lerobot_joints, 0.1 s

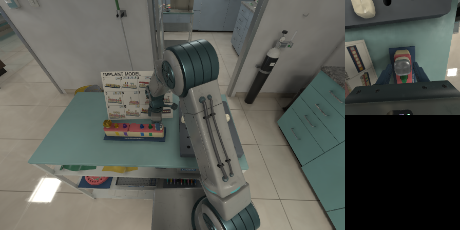R joints -28 33 -2 108 2 40 -62, 497 217 106, -1 -1 -100, -100 5 1, 54. Torso joints 588. Base. Camera 2 149 737, 66 -1 -75, -2 -100 0
{"j1.pos": -27.8, "j2.pos": 33.1, "j3.pos": -1.9, "j4.pos": 107.5, "j5.pos": 1.6, "j6.pos": 40.0, "j7.pos": -62.3, "grip.pos": 49, "t1.pos": 587.7, "forward.pos": 0.0, "left.pos": 0.0, "turn_left.pos": 0.0}

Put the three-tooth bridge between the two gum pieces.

{"j1.pos": -27.2, "j2.pos": 31.2, "j3.pos": -1.9, "j4.pos": 107.3, "j5.pos": 1.4, "j6.pos": 42.1, "j7.pos": -62.8, "grip.pos": 49, "t1.pos": 587.8, "forward.pos": 0.0, "left.pos": 0.1, "turn_left.pos": 0.0}
